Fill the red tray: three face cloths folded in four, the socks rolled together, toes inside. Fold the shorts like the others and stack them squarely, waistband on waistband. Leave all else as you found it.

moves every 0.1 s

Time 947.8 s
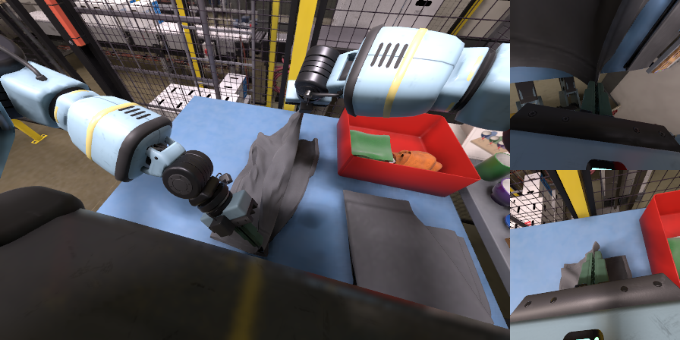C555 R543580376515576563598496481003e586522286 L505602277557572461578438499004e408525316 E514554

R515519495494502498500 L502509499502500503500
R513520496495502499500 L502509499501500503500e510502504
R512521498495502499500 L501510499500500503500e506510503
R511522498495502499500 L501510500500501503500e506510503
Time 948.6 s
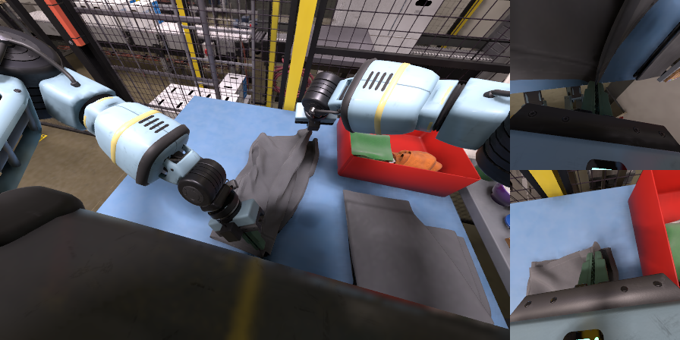C555 R554599374522584550597488478003e586531287 L506611276550578463583445497004e416528319 E514554

R511522499496501499500 L501510500501500503500e504512502
R509521499496501499500 L500509500501501503500e501511502
R507521499496501498500 L500508499501501503500e502514501
R505521499497501498500 L500508499501500503500e501514501
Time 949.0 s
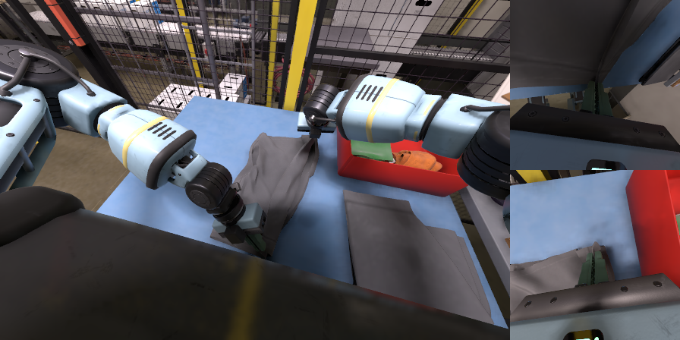C555 R558609373524587544596485477003e585536288 L507615276546581464586449495004e417534320 E514554

R505521500497501499500 L500507500501500503500e500512501
R505521500497501499500 L500508500501500503500e501514500
R506519500497501498500 L501507500501500503500e501514500
R503512500 L500505500501500502500e500509500
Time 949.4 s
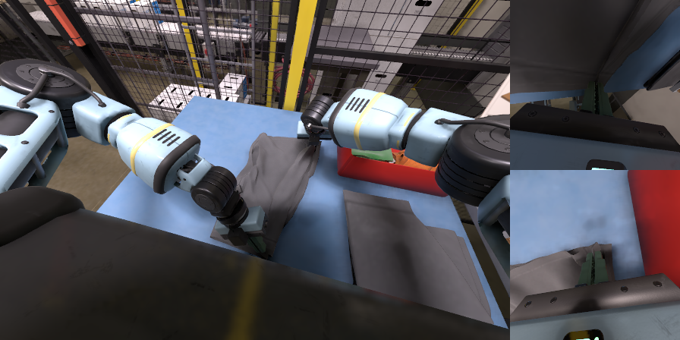C555 R560618373527588539595482476003e582542289 L507618276543583465588453495004e417540320 E514554

hold
R501500500500500500500
hold
R500499500 L500499500
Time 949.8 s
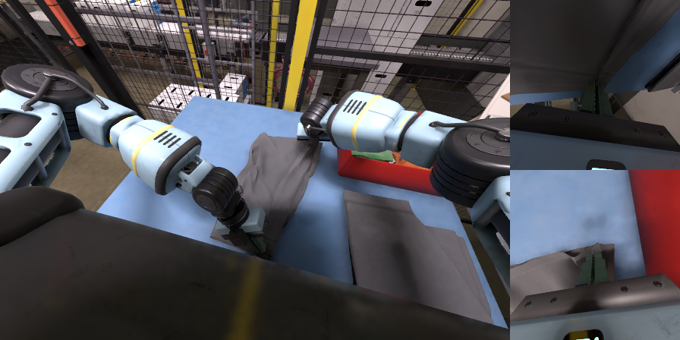C555 R560619373527588539595482476003e581543289 L507619276542584466588453494004e418541320 E514554

R495490501502499502500 L498495500
R489480502505498504500 L495490501499500499500
R486474502506497504500 L494487501
R486474502506497504500 L494486501499500499500
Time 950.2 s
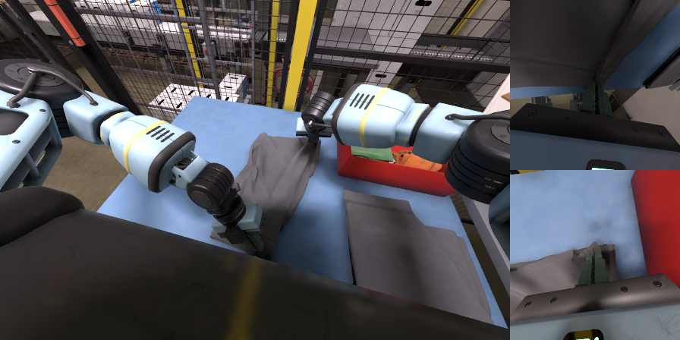C555 R556611374522587545597487478003e584538288 L505615277543583465588452495004e414538319 E514554

R486474502507497505500 L494487502499500499500
R486475502507497505500 L494487502499501499500
R486474503506498504500 L494487501499501499500
R486474503506498504500 L494487501499500499500
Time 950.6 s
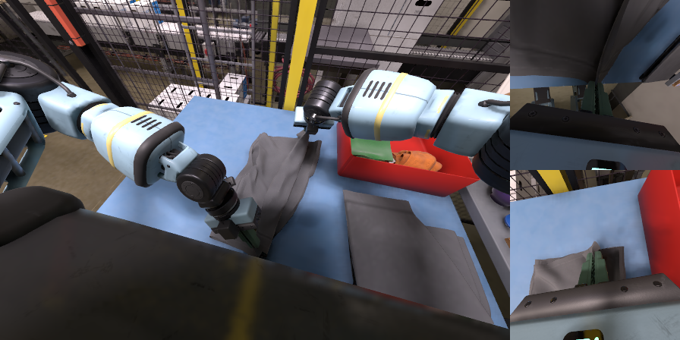C555 R550600375514583554598496481003e588532287 L502609277544582463587451495004e409535318 E514554

R486474503507497505500 L493487502499500499500
R486475502506497505500 L493487502499500499500
R482476504506497504500 L491487502499500501500
R477480506506497504500 L486487503499501504500
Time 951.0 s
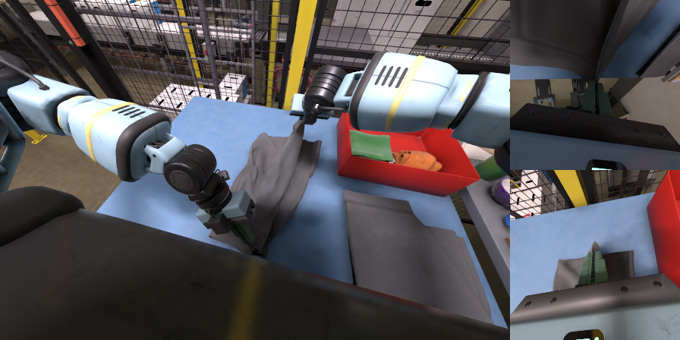C555 R544589376506578562599504485003e590528286 L499603278544581462587451496004e404531315 E514554

R474481506506497504500 L484486504498502506500e488492494
R475480506505497503500e489491503 L484486503498502506500e489495493
R476481506505497503500 L484487503499502506500
R475480507506497504500 L484487504499502505500
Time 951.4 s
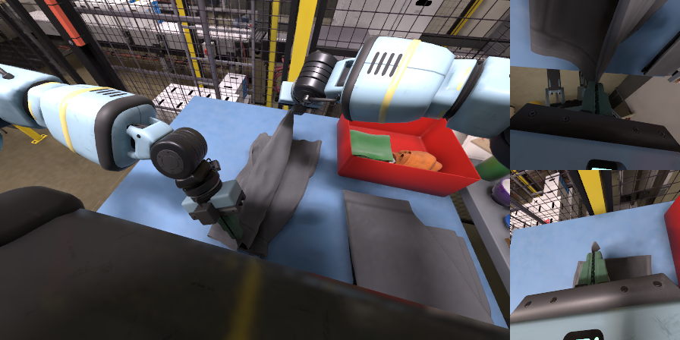C555 R532580379499573569599510490003e585525287 L492597280536584460591458494004e398528312 E514554

R475483507506498504500 L485487504499501505500
R475480507506498504500 L485486504499501506500
R475480506505497504500 L484487503498502506500
R475482506505497503500 L484488504498502506500
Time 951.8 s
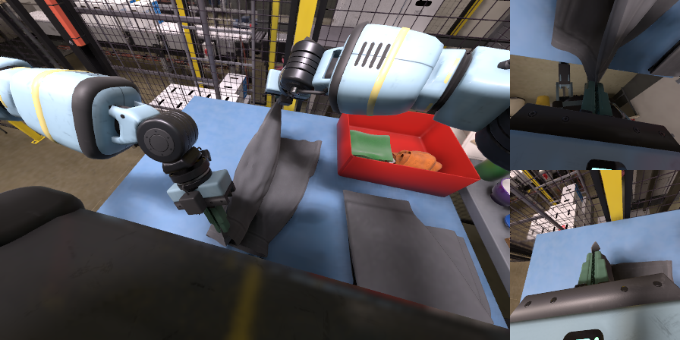C555 R521572382492567574598517495003e580523288 L485591282528586457594466493004e394524309 E514554

R474486507505497503500 L483491504500502506500
R471492507504498503500 L481495504501501506500
R471495507504498503500 L481497505501501506500
R471495507504498502500 L481498505501502506500
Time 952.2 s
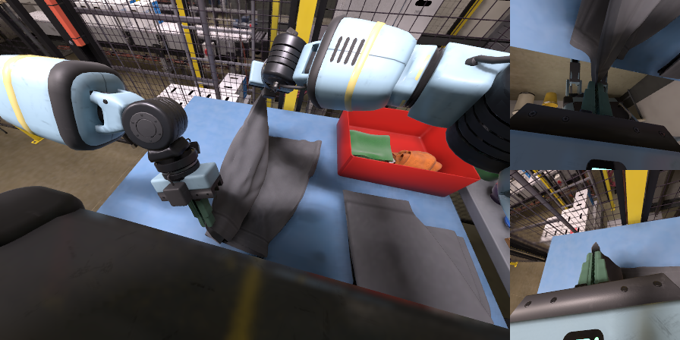C555 R509568385487562578598521500003e572524290 L477588284520588458596474491004e391521306 E514554

R472495507503498502500 L481498505501501506500
R471495507503498503500 L481497505502501506500e491500493
R471495507503498503500 L481497504502502506500
R473496506503498502500 L482498504501501506500
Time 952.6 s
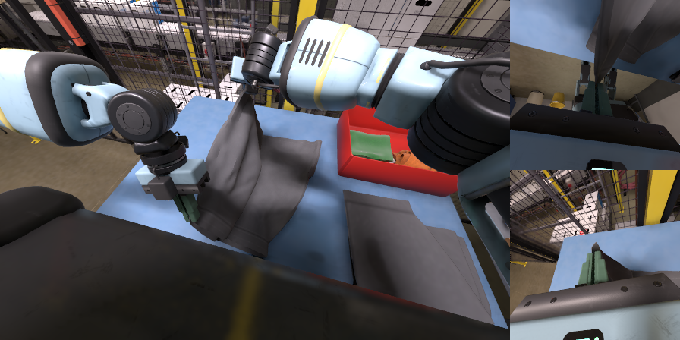C555 R496565388482558580597524504003e561526291 L468587286511591460598483489004e387521302 E514554

R483497504 L489498503500501504500
R494499501501499501500 L496499501
L500500500500500501500
hold
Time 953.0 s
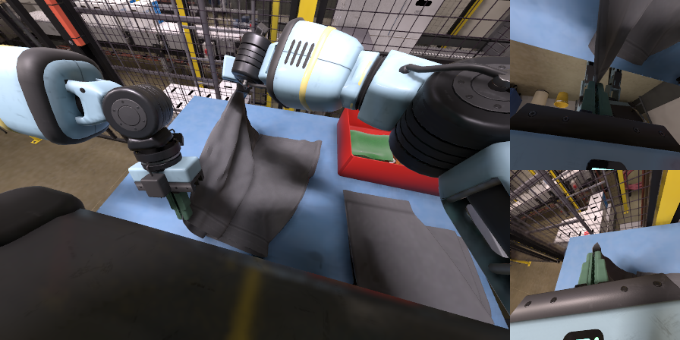C555 R492565389480556580596526506003e557527291 L465586287507591460598487488004e386520301 E514554

hold
hold
hold
hold
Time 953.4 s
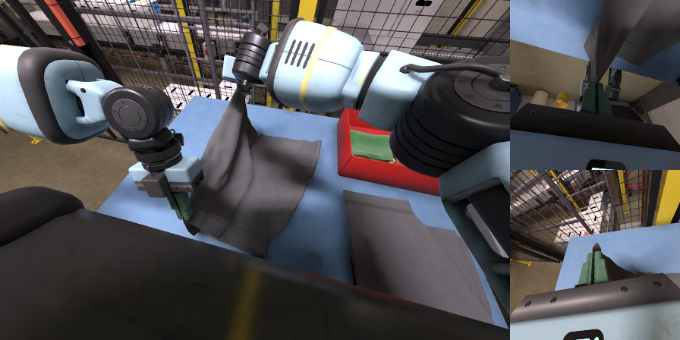C555 R492565389480556580596526506003e558527291 L465586287507591460598487488004e386520302 E514554

hold
hold
hold
hold
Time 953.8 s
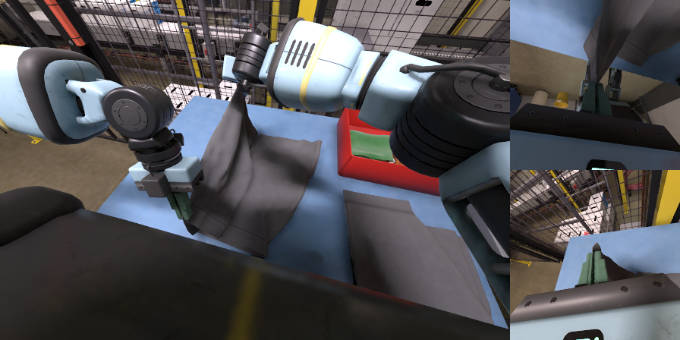C555 R492565389480556580596526506003e558527291 L465586287507591460598487488004e386520302 E514554

hold
hold
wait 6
R502491500 L501492499
R505483499 L503484499
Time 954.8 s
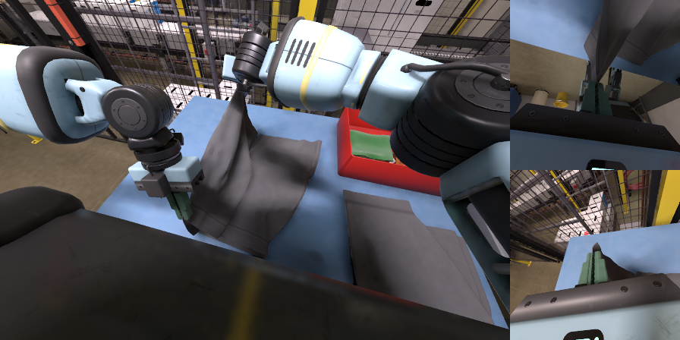C555 R492563389480556581596526506003e558526291 L466585286507591460598487488004e386519301 E514554

R506480498 L504481499
R507483498 L505483498
R512490498499501499500 L508490498500500499500
R518500496499501498500 L511499497499500498500
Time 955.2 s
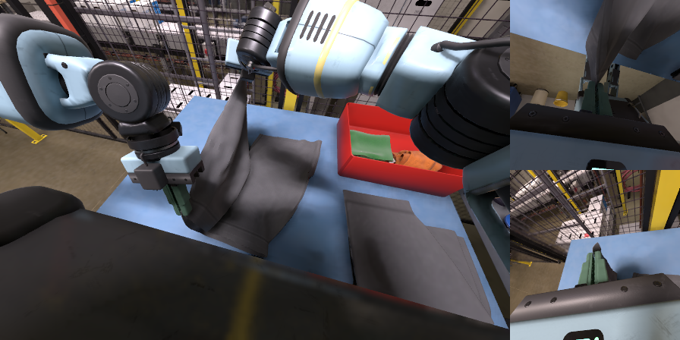C555 R496556388481557580597525505003e562522290 L468578286508591460598486488004e388516302 E514554

R520504495498501498500 L513503497499499497500
R521504496498501498500 L514503497499499497500e507504507
R521503495498502498500 L513502496500500497500
R521504495 L513502496500500497500
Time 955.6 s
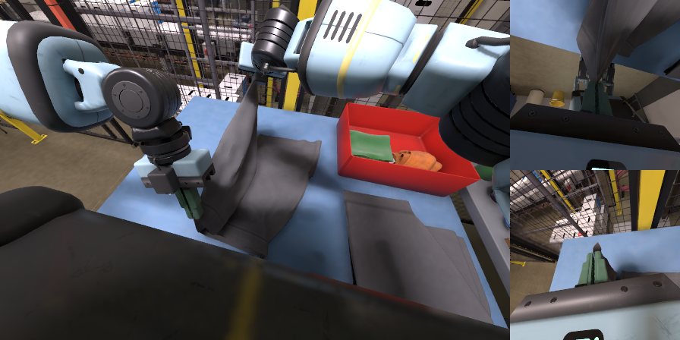C555 R505558386485559579597522502003e569521289 L474580284512590459598482489004e391516304 E514554

R520504495498501499500 L513503496499499498500
R519504496498501498500 L512503497499499498500
R512502497 L507501499
L502500499500500499500
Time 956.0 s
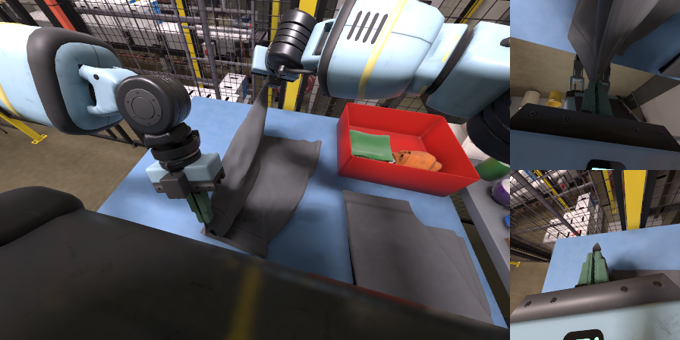C555 R512560384487561578598520501003e576520288 L478581283515590459597479490004e394516307 E514554

hold
hold
hold
hold
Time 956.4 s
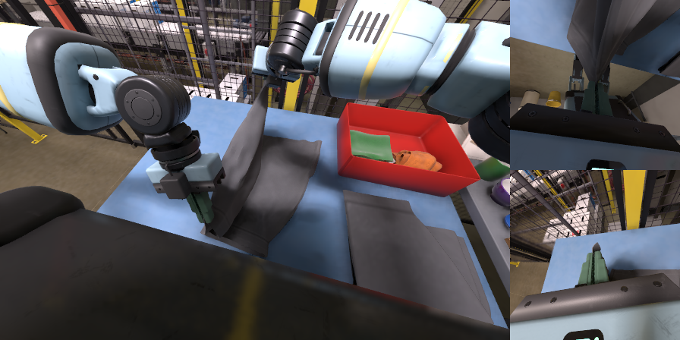C555 R512560384487561578598520501003e576520288 L479581283515590459597479490004e394516307 E514554

hold
hold
hold
hold
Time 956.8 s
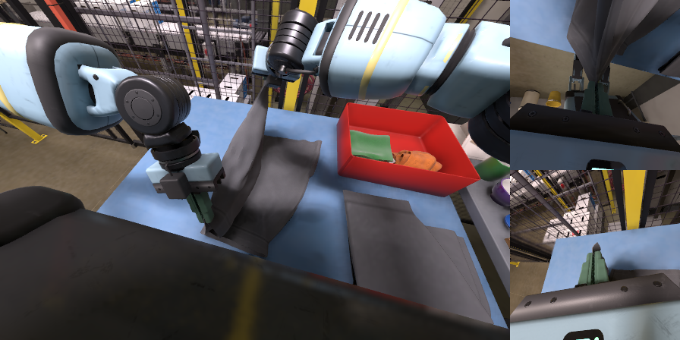C555 R512560384487561578598520501003e576520288 L479581283515590459597479490004e394516307 E514554

hold
hold
hold
hold
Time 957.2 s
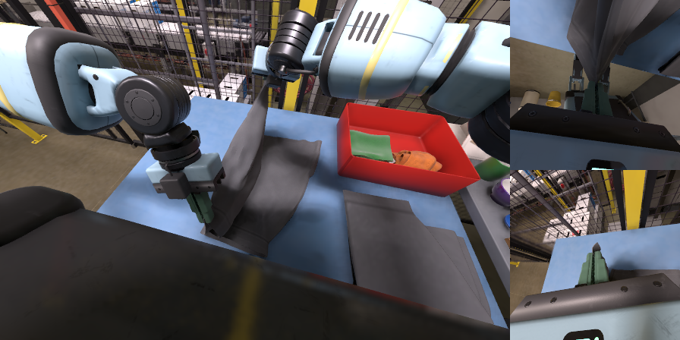C555 R512560384487561578598520501003e576520288 L479581283515590459597479490004e394516307 E514554

hold
hold
hold
hold
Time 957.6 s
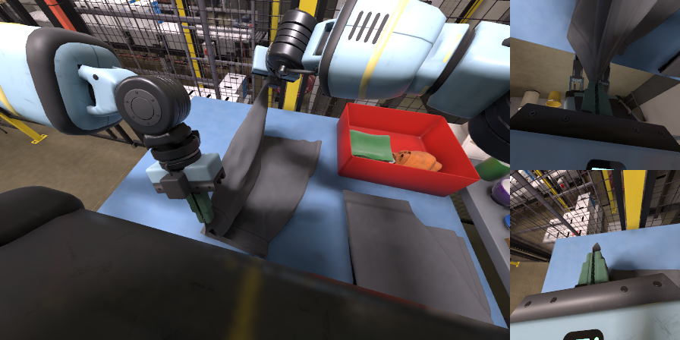C555 R512560384487561578598520501003e576520288 L479581283516590459597479490004e394516307 E514554

hold
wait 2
R508505498498501499500 L505503499500500499500
R517510496497501499500 L510505498501499498500
R520512496497501499500 L512505497501499498500
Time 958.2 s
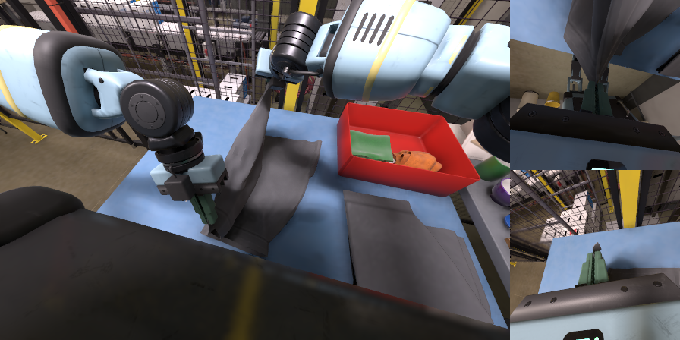C555 R516562383488563577598519499003e578520288 L481582283517590459597477490004e396516308 E514554

R520511495497501498500 L512505497500500497500
R519511495496501498500 L511506497500500497500
R519511496496501498500 L511506497501499498500
R519512495497501498500 L511505497501499498500e508505506
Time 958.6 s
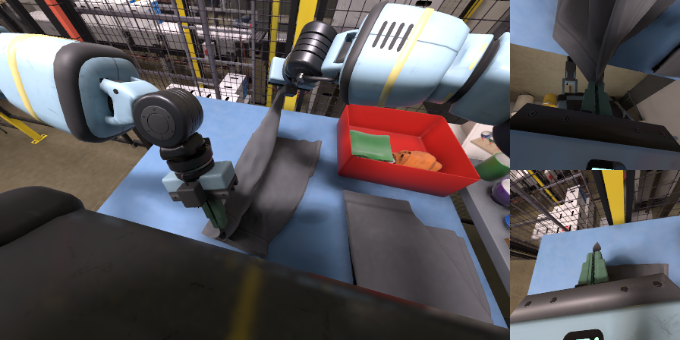C555 R524567381491567573599516497003e584521287 L486584281521589460596474491004e400516310 E514554

R519512495497502499500 L511505497500499497500e507507505
R517513496497502499500 L511508497500499497500
R516516496497501499500 L511510497
R516514496498501500500 L511509497501500498500
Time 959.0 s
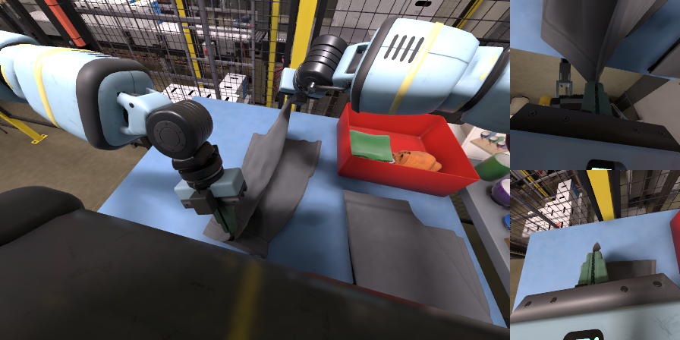C555 R532573379494570571599515494003e589523286 L491588280524589461595471491004e404519313 E514554

R517516496498501500500 L511509497500499497500
R516516496498501500500 L511510497500499497500
R516515497498501500500 L511510498500500498500
R516516496497501500500 L511510498500500498500
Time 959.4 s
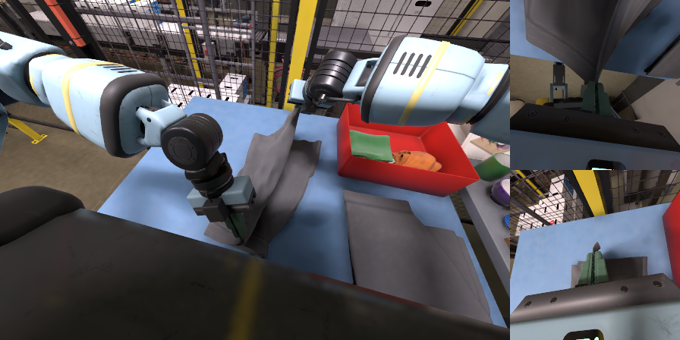C555 R539580377495573568599515492003e594526284 L496592279527588461594467492004e409520315 E514554

R515515496497501499500 L510509497500499498500
R508509498499501499500 L505506498
L501502499500500499500
R500500500
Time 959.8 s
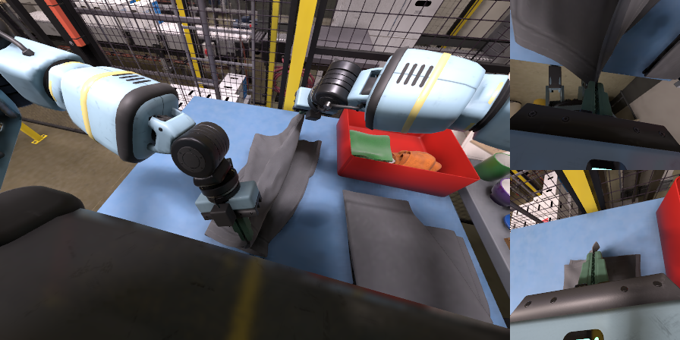C555 R543584376496574567599514491003e596528283 L498595278529587461593465493004e411522317 E514554

L500499500
hold
L499500500 B500499500
R498500501 L497500501 B500497500
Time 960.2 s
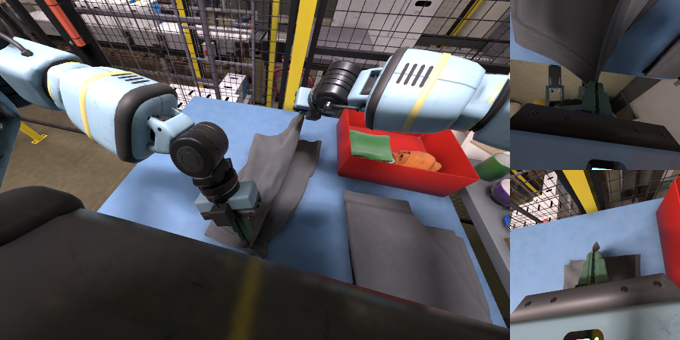C555 R543584376496574567599513491003e596528283 L498595278530587461593465492004e411522317 E514554

R495500501 L496500501 B500496500
R494500501 L495500501 B500494500
R493500502 L492500502 B500493500
R491500502 L491500502 B500491500
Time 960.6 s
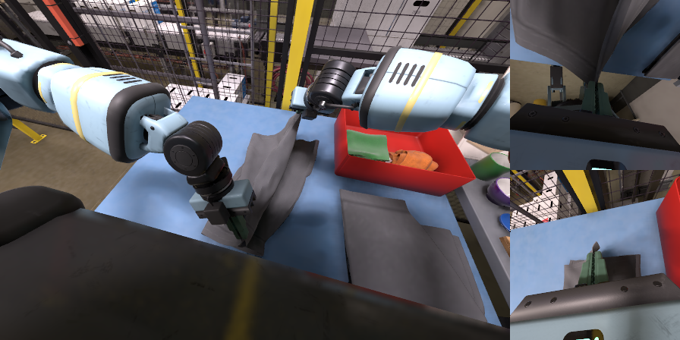C555 R540584377496574567599513491003e593528284 L495595279530587461593465492004e407522315 E514554

R489500503 L490500503 B500490499
R489499503e489497504 L489500503e486504494 B500488499
R487500503 L488500503e484506494 B500487500
R486500504 L486500503 B500486500
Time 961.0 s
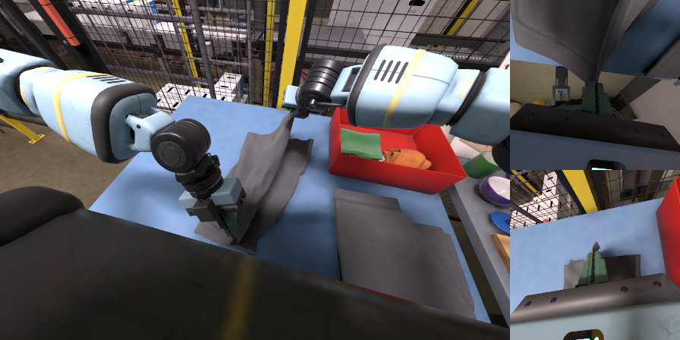C555 R535584379496574567599514491003e588527286 L490595280530587461593465493004e401523313 E514554

R485499504 L485500504 B500486500
R485499504 L485500504 B500485499
R484500504 L485500504 B500484499
R485500504 L485500504 B500484500
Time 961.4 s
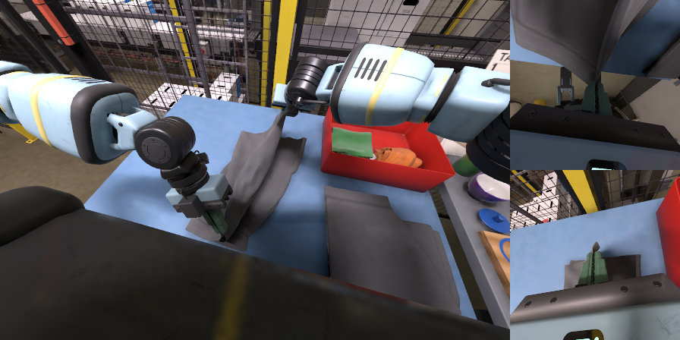C555 R528584380496574567599514491003e582528288 L483595282530587461593465493004e393524309 E514554

R485500504 L484500504 B500484500
R484500504 L483500504 B500484499
R484500504 L484500504501500500500 B499485499
R485500504 L485500504 B499485500
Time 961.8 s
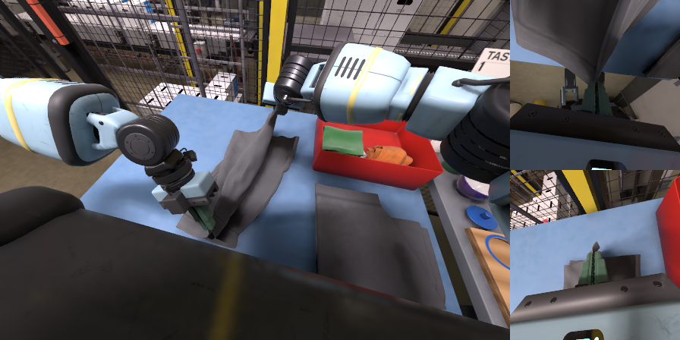C555 R521584382496574567599513491003e575529290 L476595284530587462593465492004e385525303 E514554

R485500503 L486500503 B500485500
R486500503 L487500503 B500486500
R488500504 L488500504 B500488500
R488499503 L488500503 B500489499
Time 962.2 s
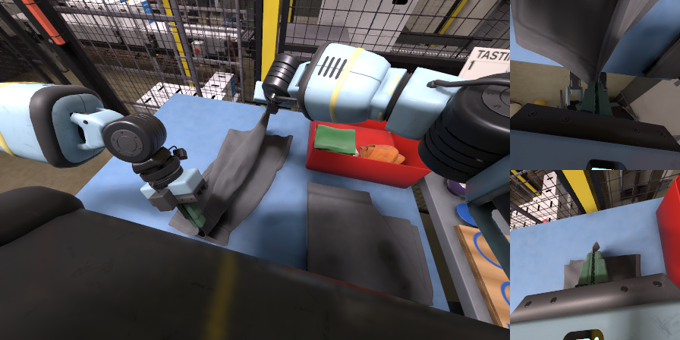C555 R515584384496574567599514491003e569530291 L470595285530587462593465492004e380527298 E514554

R489499503 L489500502 B500489499
R491500502 L491500502 B500491500
R493500502 L493500502 B500493500
R494500502 L494500502 B500494500
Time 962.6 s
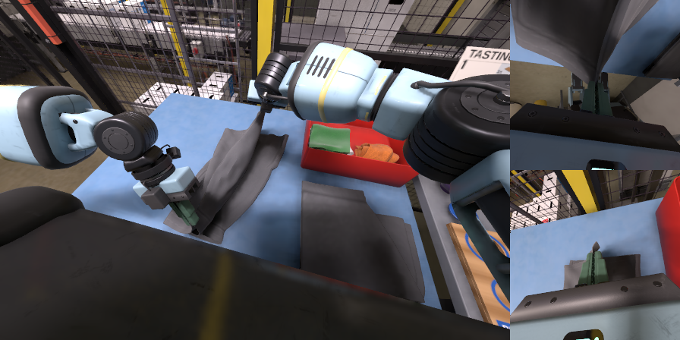C555 R511584385496574567599514491003e565531292 L467595286530588462593465492004e376528294 E514554

R495501501 L495500501 B500496500
L498500500 B500498500
R499500500
hold
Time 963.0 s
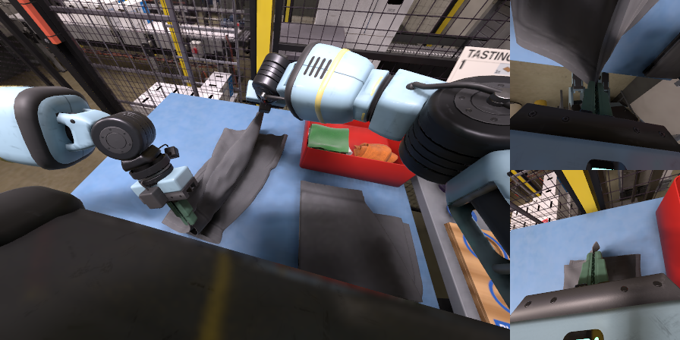C555 R510584385496574567599514491003e564532291 L466595286530587462593465492004e376528293 E514554

hold
L500500500
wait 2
R504507499499501499500 L502504499502501507500
R508513499498501498500 L504508499503502513500
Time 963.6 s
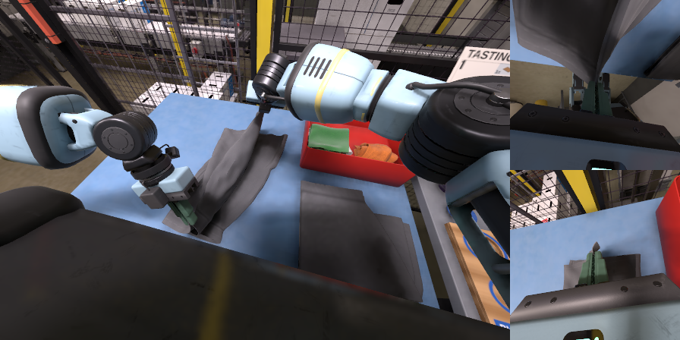C555 R511585385497575567599513490003e564532292 L466596286526589463595469491004e378527296 E514554

R510516499498501498500 L506509499504502516500
R510515499498501498500 L505509499504502516500
R508515498497501497500 L504509498504503516500
R508516498497502497500 L504509498504503516500e544490525
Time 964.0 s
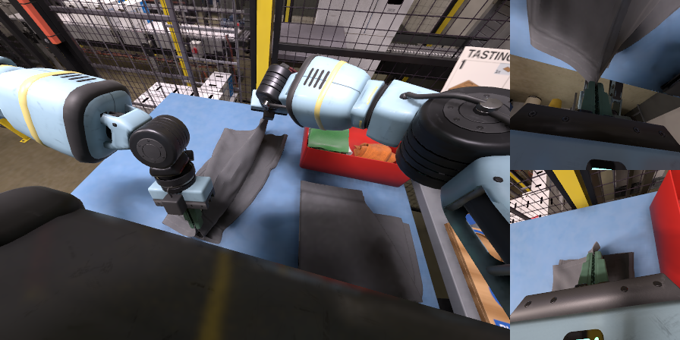C555 R515592384501577564599509488003e564535292 L468600286502595468599494487004e395519308 E514554

R508516498498502497500 L505509498504502516500e545492522
R509515498498501498500 L505509499504502515500e541498519
R509518497497501498500 L504511498504502510500e531504513
R507515500498501498500 L504511499503501504500e518506508
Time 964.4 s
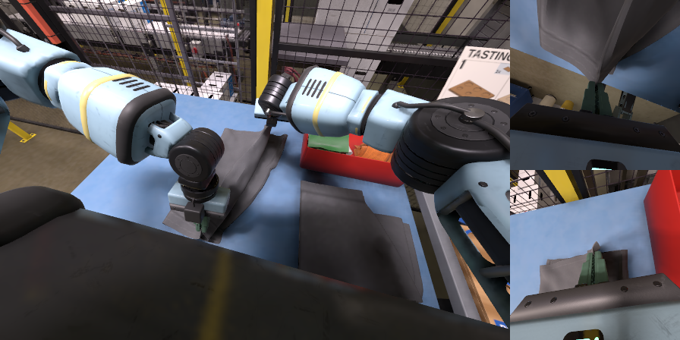C555 R519598383505579561599505486003e564538292 L470603285481595474598515484004e412518316 E514554

R506520498498501498500 L503513499503500502500e514510506
R506516500498500498500 L503513500503501502500
R507523498497500499500 L503515498502501503500e506525507
R507517500498501499500 L505512499503500502500e500533506
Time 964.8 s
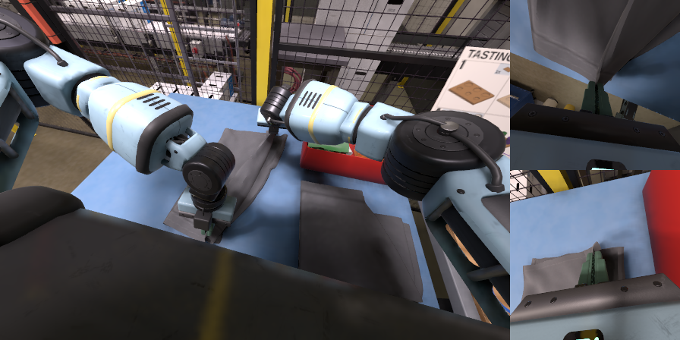C555 R522607383507581558599502485003e563543292 L472610285477595478597519483004e417525319 E514554

R505519499497501498500 L503514499e501530503
R503518499 L502515500501500499500e501520501
R503518499498500499500 L502516500e500515501
R504519499497500499500 L501515499501500499500e500518500
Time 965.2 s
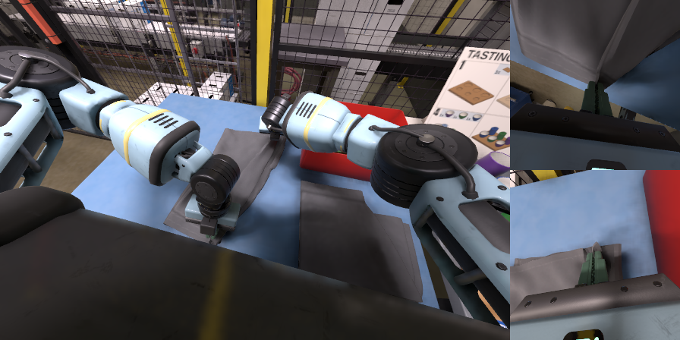C555 R524616382509583555599499484003e560548291 L473616285478595480597519484004e418535320 E514554

R502509500 L501509500e500510500
R500503500
hold
hold
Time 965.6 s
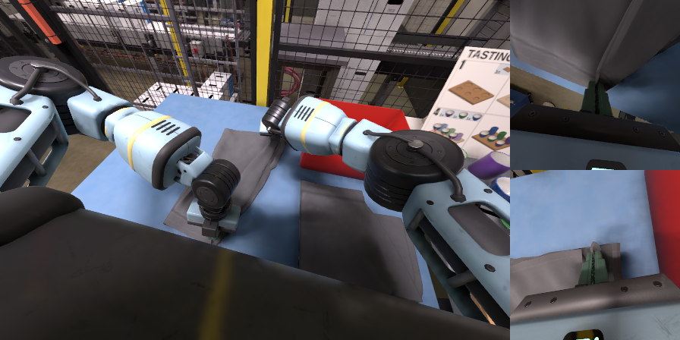C555 R524618382510584554599499484003e559550291 L473619285478596481597519484004e418538320 E514554

L500502500
L501505500500500500509e500507500
L502504499e500509500
L502501499500500500512e500506500
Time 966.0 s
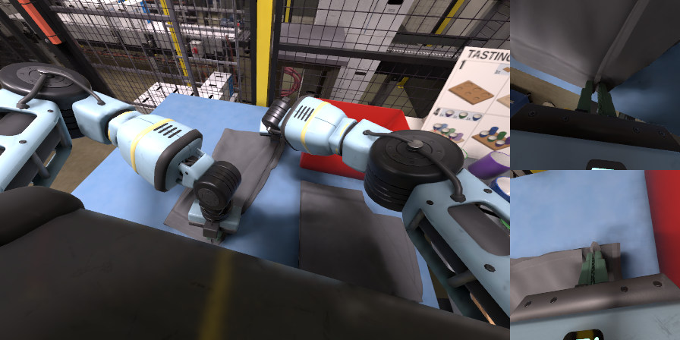C555 R524618382510584554599499484003e559550291 L474620285478596481597519484019e418540320 E514554

Le500504500
L501498500
L500490501499500498500e495490499
L499483502499500496504e491480497
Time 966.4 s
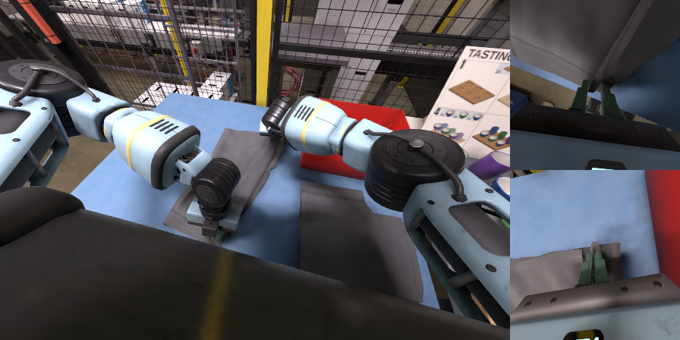C555 R524618382509584554599499484003e559549291 L474617285480596480597517484028e417539320 E514554

L499480502499499495500e487480495
L497480504499499495500
L489483513499499495500
L480486522500500496500
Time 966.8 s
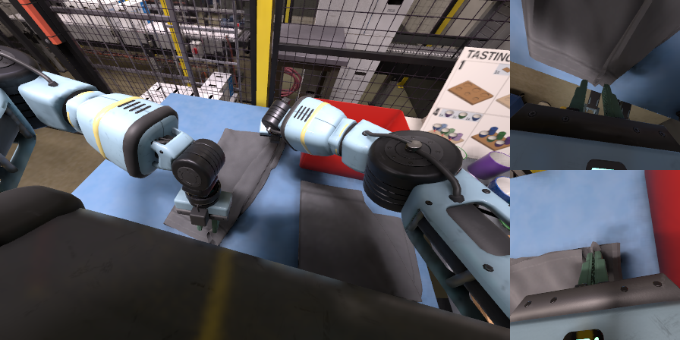C555 R524619382509584554599499484003e559550291 L471609289488597479598509485028e408532317 E514554

L476487527501500496500
L476488527502500496504e465486479
L477488527502500496500
L477487527501499496504
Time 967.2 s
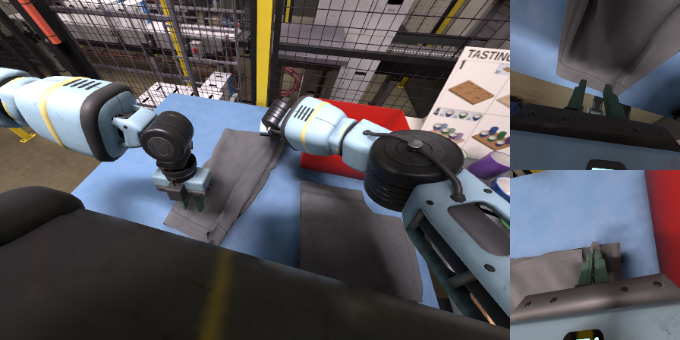C555 R524618382509584554599499484003e559550291 L460603301494598481599503485033e391527307 E514554

L476487527501499496500
L476488528502500496500
L476488527502500496500
L478489528502500496500
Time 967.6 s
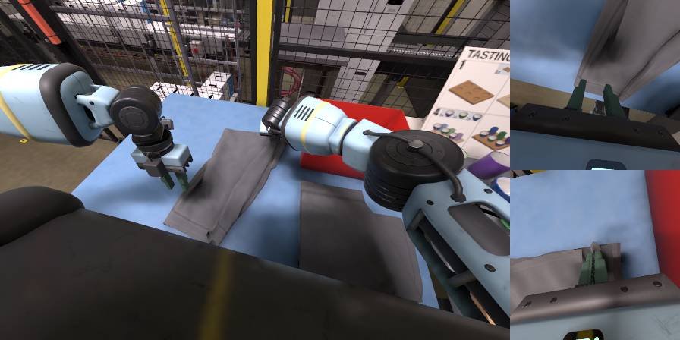C555 R524618382509584554599499484003e559550291 L450598313501599483599496486033e379527297 E514554

L484495531503500496500
L491501535505500495503
L494503537507500495500e497505498
L494503537507500495500e497507499
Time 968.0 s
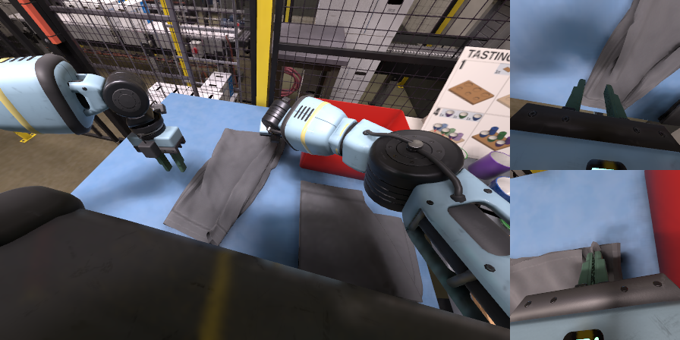C555 R524618382509584554599499484003e559550291 L446598328509599490598490485036e376528294 E514554

L494504536507500495500
L494504536507500494500
L494503536507500494500
L493503537507500495500
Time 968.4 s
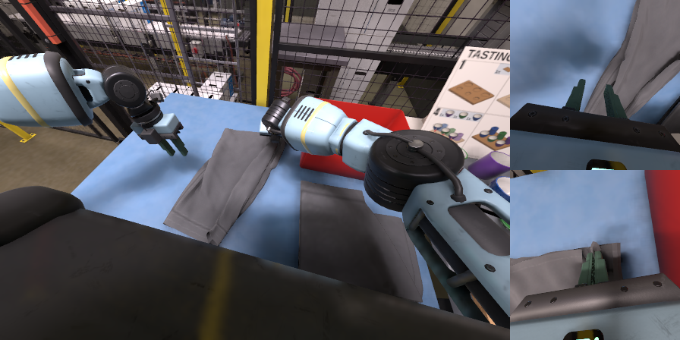C555 R524618382510584554599499484003e559550291 L443599344517598500597483484036e376530294 E514554

L494503537507501495500
L494503534506500495500
L496502521504500497500
hold
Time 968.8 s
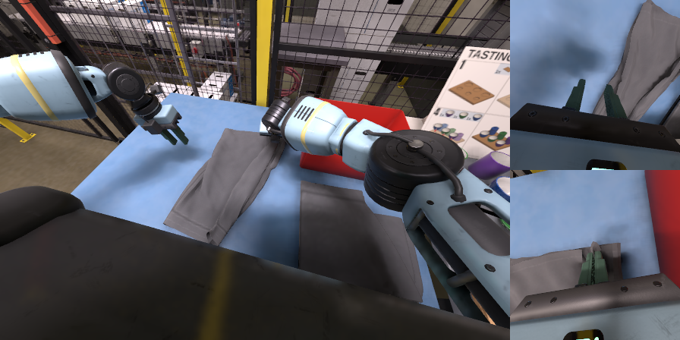C555 R524618382510584554599499484003e559550291 L441600355523597506596478481036e378530296 E514554

hold
hold
R503499500 L500500500
R505496500
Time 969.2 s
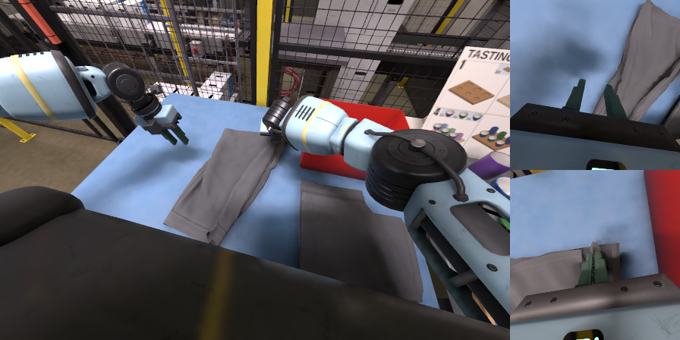C555 R525618382509584554599499484003e560549291 L441600355523597507596479482036e377530296 E514554

R506495500500501499500
R506496500
R506500500
R506505500
